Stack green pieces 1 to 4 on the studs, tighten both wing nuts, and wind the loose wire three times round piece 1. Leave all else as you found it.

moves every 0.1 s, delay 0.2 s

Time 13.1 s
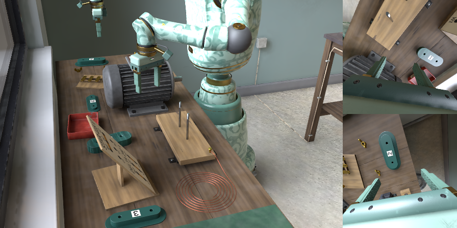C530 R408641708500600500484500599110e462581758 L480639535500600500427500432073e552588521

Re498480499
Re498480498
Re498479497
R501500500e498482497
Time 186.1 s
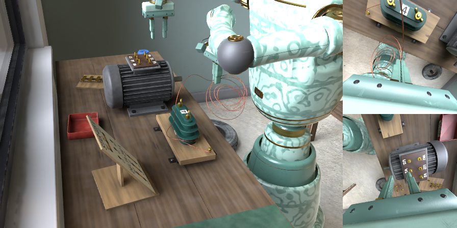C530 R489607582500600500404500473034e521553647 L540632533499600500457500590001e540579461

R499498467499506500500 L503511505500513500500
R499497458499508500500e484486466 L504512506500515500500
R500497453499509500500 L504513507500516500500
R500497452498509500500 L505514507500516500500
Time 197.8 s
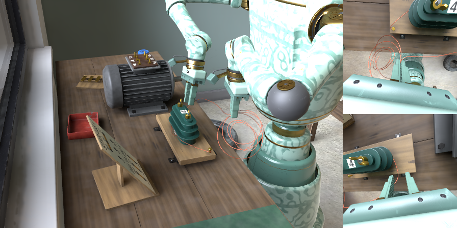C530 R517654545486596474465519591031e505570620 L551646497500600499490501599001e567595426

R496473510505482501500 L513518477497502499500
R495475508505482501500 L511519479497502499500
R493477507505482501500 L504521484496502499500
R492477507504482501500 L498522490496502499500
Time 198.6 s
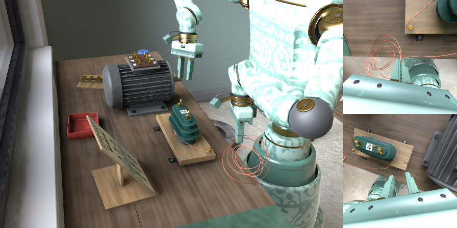C530 R512633551495598481423509563030e510552629 L553663485503599490496510599001e578603423

R496484505503488501500 L495515489498503499500
R497491503502493501500 L498509485499504500500
R499496501501497500500 L500505484500504500500
R500498500501499500500 L501502487500503500500
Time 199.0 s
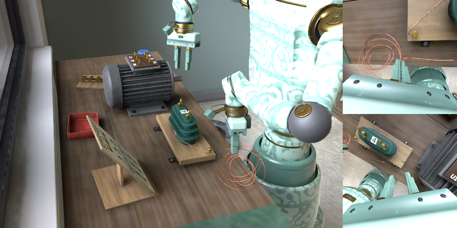C530 R510626553497599484413505549030e512549631 L550670480504599487501513599001e580606423

L501501493
hold
hold
hold
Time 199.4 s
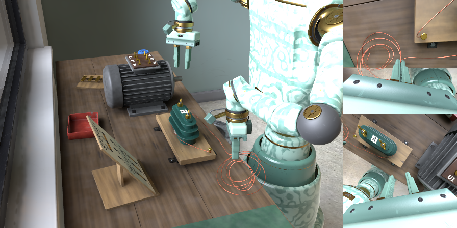C530 R510626553497599485412505548030e512549630 L550671477503599487503513599001e583605421

L502501497
L503503494500501499500
L504504491500502499500
L505505490500502500500
L505505490
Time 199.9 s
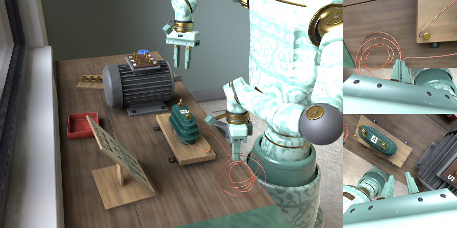C530 R510626553497599485412505548030e512549630 L551672475504599487505513599001e585605420

L504504492499501500500
L503502494
hold
hold
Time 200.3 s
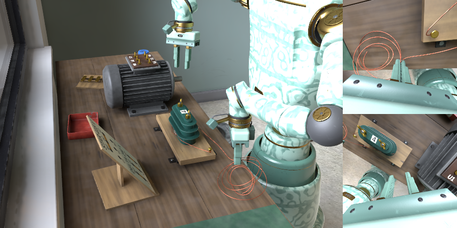C530 R510626554497599485412505548030e512549631 L552673473503599487507513599001e588605419

hold
R502500498500497501492 L505497500501499498500
R503501496501494502500 L508492504502499497500
R505503493501490502500 L512484509503499495500
R507504492502486503500 L515479514505499494500
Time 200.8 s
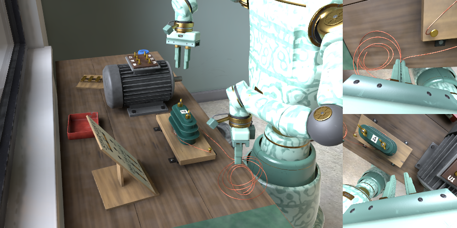C530 R511626553497599485410504544022e511549629 L553672474505599489507511599001e588604418

R508505491502484504500 L517477519507499493500
R508505490502483504500 L518477522508499492500
R508505490502483504500 L519479524508500491500
R508505491502483505500 L520481526508500491500
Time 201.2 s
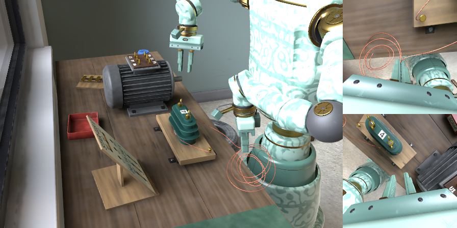C530 R514628549495599487403498523022e509550624 L560662481514599498506501600001e585601418

R508506491501483505500 L519485527506500492500
R508506490502483504500 L517489527504500492500
R508505490502483504500 L513493522503500494500
R508505490502483504500 L509496515502500496500
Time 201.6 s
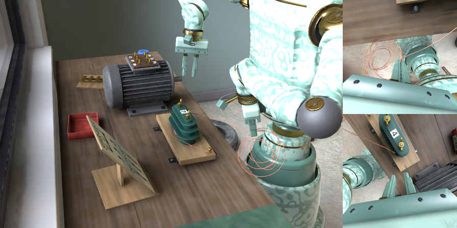C530 R517631545491599488400491497022e507551617 L567656492526596507506492599001e579600421

R508505490502483504500 L505498507
R508505490502483504500
R507505490502483504500
R508506490501482504500
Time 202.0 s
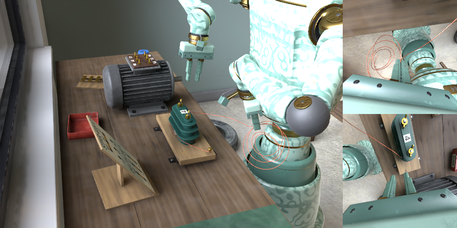C530 R520633540488599489405486472022e505552610 L570655496529595508505490599001e576601422

R508508489501483504500
R508510488501483504500 L501500501
R507512487501483504500
R507514487500483504500
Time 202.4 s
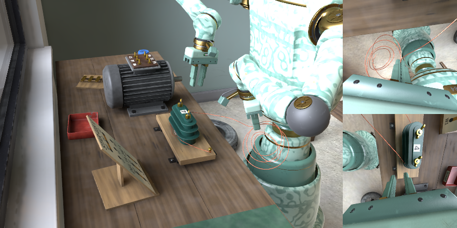C530 R523637535485598488417481448022e504555603 L570655496529595508505490599001e576601422

R508516487500482504500
R508516486500482503500
R507515486499484503500
R506514488499485503500
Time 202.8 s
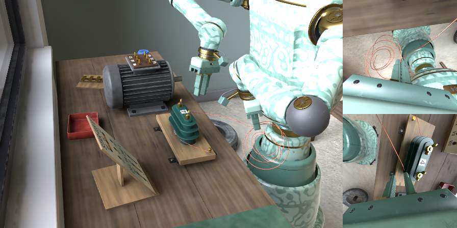C530 R526644529484597484435478428022e503562596 L570655496529595508505490599001e576601423

R505511491500489502500
R504507494500493501500
hold
hold
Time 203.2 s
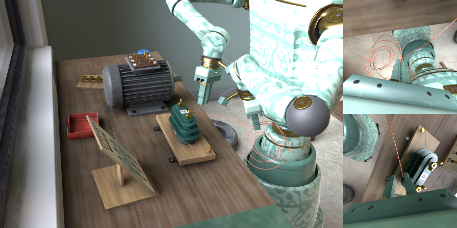C530 R528649525484597481448475418022e503567592 L570655496529595508505490599001e576601422

hold
R499505499500500500497
R498510497
R497515496
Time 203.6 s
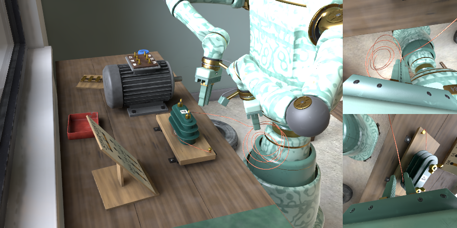C530 R528650525484597481449475418019e502568592 L570655496529595508505490599001e576601423

R496516495
R497515495
R498512497
R499507499
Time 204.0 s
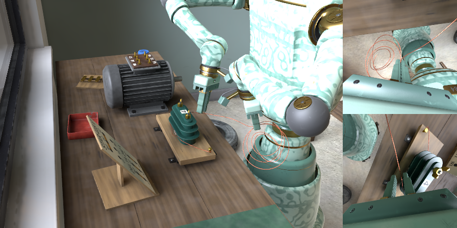C530 R527656523484597481449476418019e503573590 L570655496529595508505490599001e576601423

hold
hold
R500499500500500500481
hold
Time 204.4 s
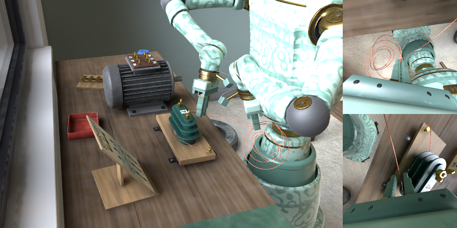C530 R526658522484597481449475418019e503575590 L570655496529595508505490599001e576601423

hold
hold
hold
hold
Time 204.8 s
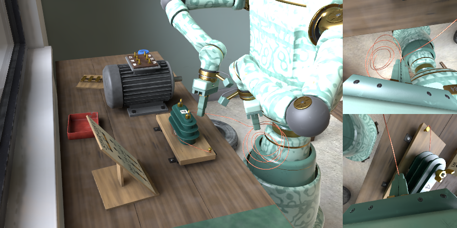C530 R526658522484597481449475418000e503574590 L570655496529595508505490599001e576601423

hold
R501500500
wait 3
R503499504501497501500 L500499502
R506500508503493501500 L499499504
R509501513504489501500 L498500506
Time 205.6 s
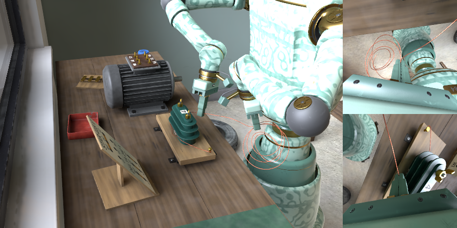C530 R526658523484597481451476417000e503574590 L570655496529595508505490599001e576601423

R510501517505486502500 L497500509e494506507
R509502519506484502500 L496499512
R507503519506484501500 L495499513
R504504520506484501500 L494499514
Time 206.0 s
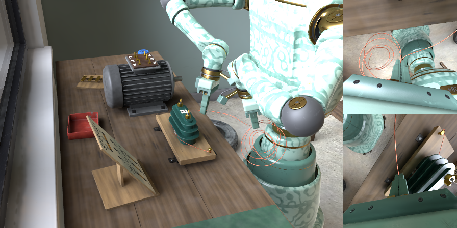C530 R530659530484598485468481407000e502573591 L569655500530595508505490599001e573603426

R500504522506484501500 L493499516
R498505523505483501500 L491499519
R497507525504484501500 L489499520
R496509525504484500500 L486499520
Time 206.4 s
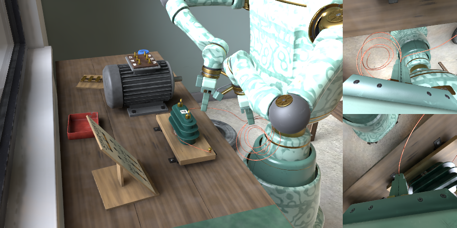C530 R530661539486598490492489401000e502572597 L566655507529595508506490599001e567604431

R495510524505484500500 L485498519
R493511522505484500500 L485499517
R491512519504484500500e501506520 L485499515500499501500
R488513516504485500500e503515521 L485499513500499502500
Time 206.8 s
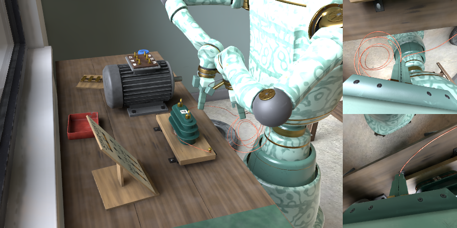C530 R527666549488599493516495401000e502573605 L559655515529595508506490599001e559604439

R486514513505487499500e503517519 L486499511500500502500
R487512509504491499500e503514514 L489500507500500502500
R490509506503494500500e502510509 L492500503
R494505504502497501500 L497499500499500501500
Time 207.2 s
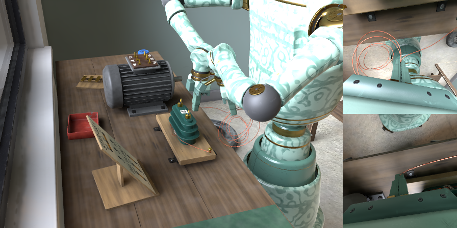C530 R522671554490599496535499406000e503579613 L553655520527596508505490599001e555604444

R496502503501499501500 L500499499
hold
hold
hold
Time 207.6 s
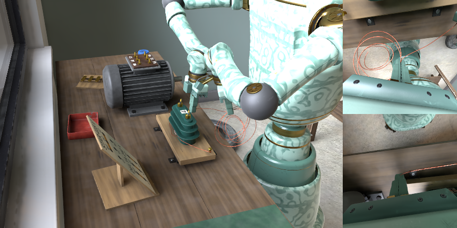C530 R521672554490599496538500407000e504580614 L552655521526596508505490599001e555604445

R504501500501502501500 L504498494
R510501497500505501500 L506498488
R514501492500508500500 L508498480499500501500
R516501487499511500500 L509498475499500502500
R515501483498514501500 L508498471498499503500
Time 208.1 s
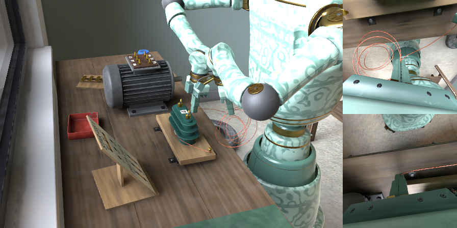C530 R524672553490599496533500406000e503581611 L553655518526596508505490599001e557603442

R512501481497515501500 L507498469498499503500
R510501480497516501500 L505498468497499504500e522496476
R509501479496516501500 L504499468496498504500
R508502479495517501500 L503499469496497504500
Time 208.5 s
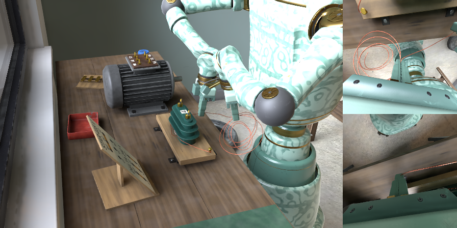C530 R530672544489599494514495401000e503584602 L555654506521598507505492600001e565602432

R506502480494517501500 L503499472496498504500
R503501480494517501500 L503499476496498505500
R500501481494517500500 L502499478496497504500
R498500481494517499500 L502500480496497504500
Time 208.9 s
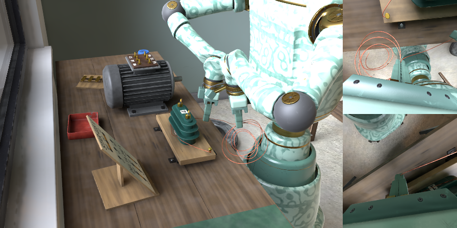C530 R533672535486598489490487401000e504589595 L556654495514599503503496600001e573600424

R496500481494517499500 L500502482495497504500
R495499483494516499500 L497507485494498504500
R495499485494514498500 L494513488493499504500
R497499488496510498500 L492520493493500503500
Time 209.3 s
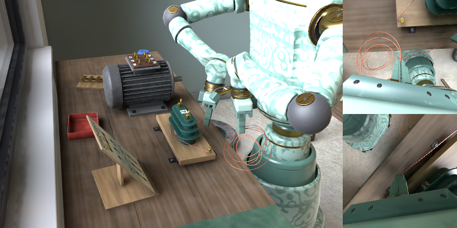C530 R532672527484597484467479408000e505592592 L555655488508600498499502600001e577599421

R498499491497506499500 L492525496494501502500
R499499495498503499500 L492526496496502501500
R500499497499502499500 L493525495497503501500
L495521490498504500500
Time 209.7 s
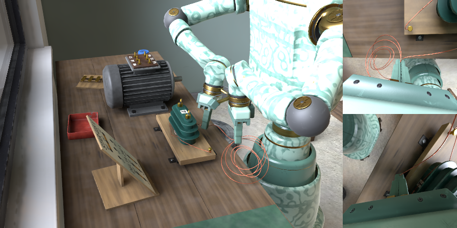C530 R530672523484597481455476414000e505593592 L552664484505599489499511599001e576603424

R501499498 L497515485500504500500
R501499498499500500500 L499509485501504500500
L501505488500504500500
L501502493
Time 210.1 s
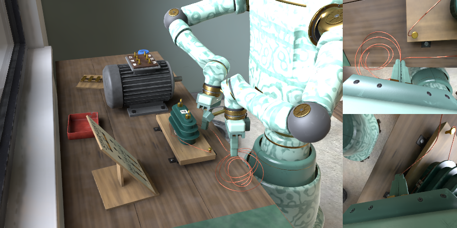C530 R530672522484597481454476415000e506593592 L550672480504599487504513599001e581606423

hold
hold
R500500501500500500514
hold
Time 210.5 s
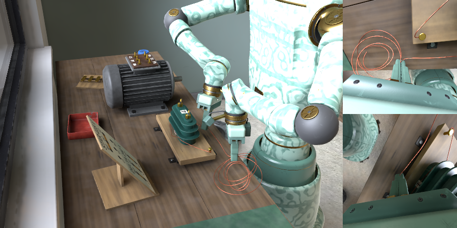C530 R530672522484597480454475415000e506593592 L550673477504599487507513599001e582606422

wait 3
L500500500
R500498501
R501493502500501500500
R502487502
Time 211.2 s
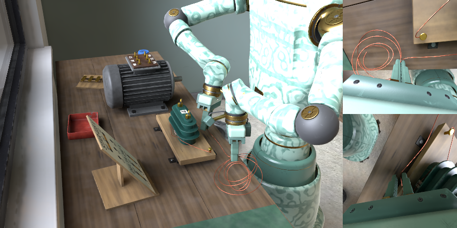C530 R530672522484597480454475415014e506593592 L550673477504599486507513599001e582606422

R504479504500502500500
R504472506499504499516 L501499499
R503469507499508498500 L502499496
R501469508499511497500 L502500492500501500500
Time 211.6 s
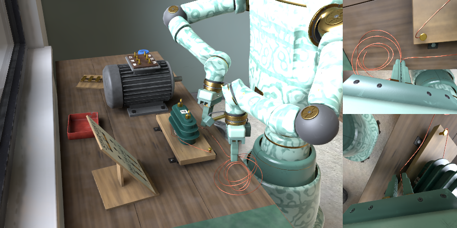C530 R531665524484597481452475416014e504588593 L550673477504599486507513599001e582606422

R499471509499514497500 L503501489500502500500
R498473510498516496500 L504500488500502499500
R497474510498517496500 L504500488500502499500
R496474510498517496500 L504500490
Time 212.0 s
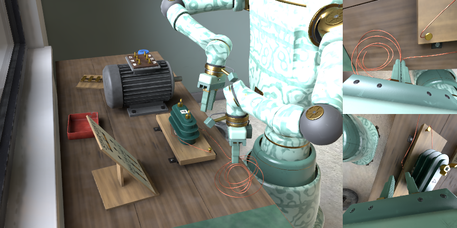C530 R531652527484597481436475427030e502578597 L551673474503599486509513599001e586605419

R497474510498517496500 L503500493
R497474510498517495500 L502500496
R496475509498517496500
R497478508498515496500
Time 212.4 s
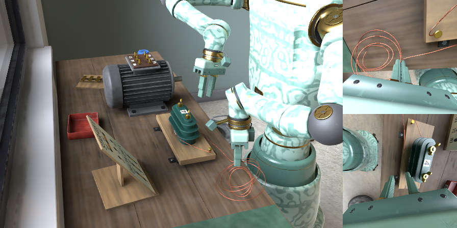C530 R530641532486597481418478447030e502569604 L551673471504599487510513599001e588604418

R498483505499511497500
R499490503500507498500
R500495501
hold
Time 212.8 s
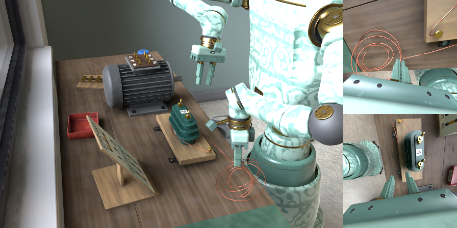C530 R528633535487597482408481464030e503563608 L551673471504599487510513599001e588604418

hold
R501500500
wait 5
R501500499
hold
hold
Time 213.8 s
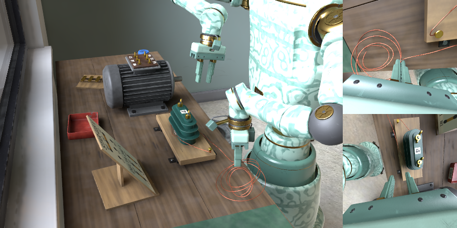C530 R528632535487598482408482466030e503563608 L552673471504599487510513599001e588604418

hold
L498496496500500500500
L494492494501500500500
L490489491502500500500
L487488490502500501500
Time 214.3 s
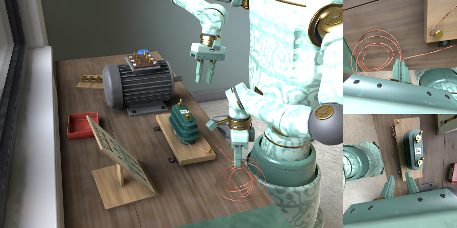C530 R529632535487598482408482466030e503563608 L551672470503599487511512599001e588603417

L483490488
L480494487501499500500
L477499487501499500500
L476502487
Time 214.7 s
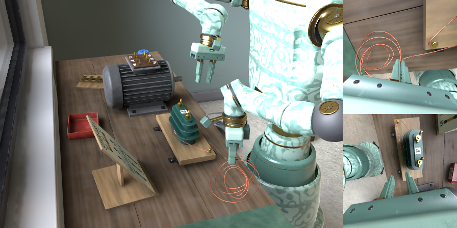C530 R529632535487598482408482466030e503563608 L544668467502600490511509599001e588600416

L476506488
L477509489
L481510491
L486508493
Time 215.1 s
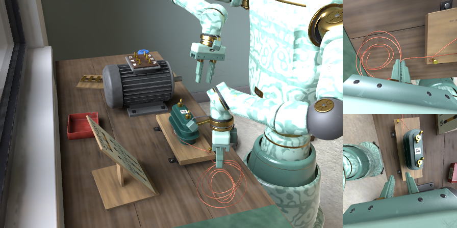C530 R529632535487598482408482466030e503563608 L534670463503600492511508599001e584601418

L492504494
hold
hold
hold
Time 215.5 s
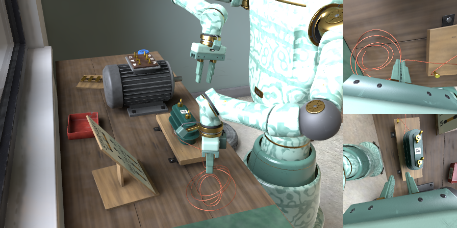C530 R529632535487598482408482466030e503563608 L529672462503600492511507599001e582602420

L500505497501499501500
L499510499502499501500
L499512500502500501500
L499511501502500501521
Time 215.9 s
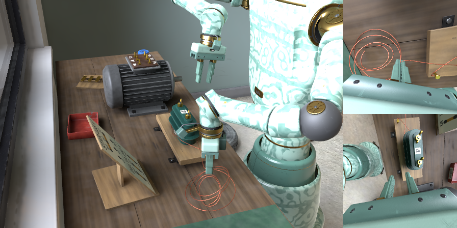C530 R529632535487598482408482466030e503563608 L529674462502600494510505599001e583603420

L499507501
hold
hold
hold
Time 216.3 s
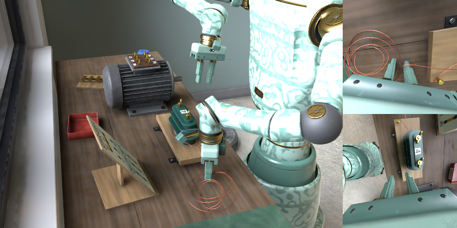C530 R529632535487598482408482466030e503563607 L528678462501600496510504599022e583605421

hold
L500499500
L500495500501499500500
L500489500502498501500
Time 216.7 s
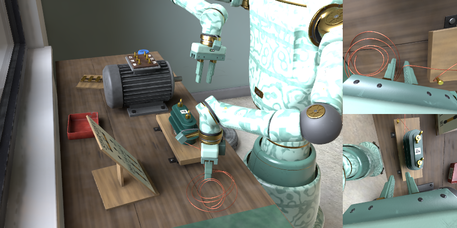C530 R529632535487598482408482466030e503563608 L528677462501600496510504599022e583605421

L499481499502495501500
L497476498502493501508
L495479496502489500500
L493487495501485500500
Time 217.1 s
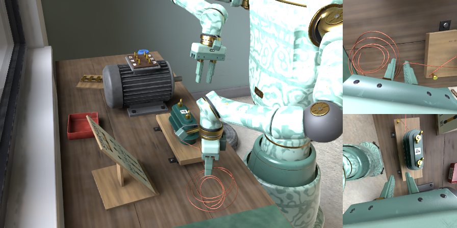C530 R529632535487598482408482466030e503563608 L527670462500600499504501600026e584601418

L492492493500483500500
L492494492500483500500
L492494492500484500500
L492495493500485500500
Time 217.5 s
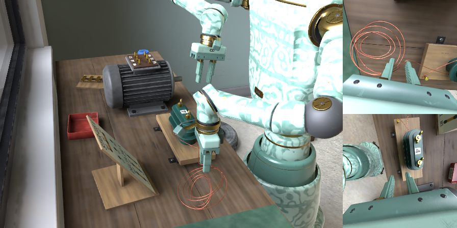C530 R529632535487598482408482466030e503563608 L524666459500600500480500598031e583599418

L494496492499488500500
L496498492499492500500
L498499492
L499499492498497501500
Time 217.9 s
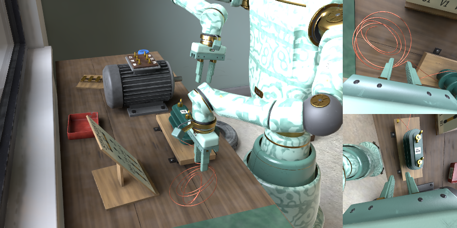C530 R529632535487598482408482466030e503563608 L522665459501600502465498593033e582598418

hold
L499500493
hold
hold
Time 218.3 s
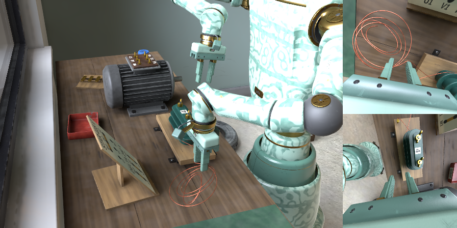C530 R529632535487598482408482466030e503563608 L522664459500600502463498593033e582598418

hold
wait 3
L500501495497502500500
L501502497497505500500
L503503500498508501500
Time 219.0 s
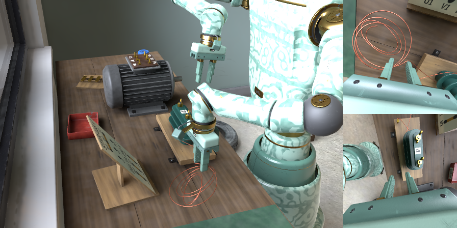C530 R529632535487598482408482466030e503563608 L522665459500600502463498593033e582598418

L506504502499512501500
L509503502499514500500
L510502502499515500500
L508501501499512500500
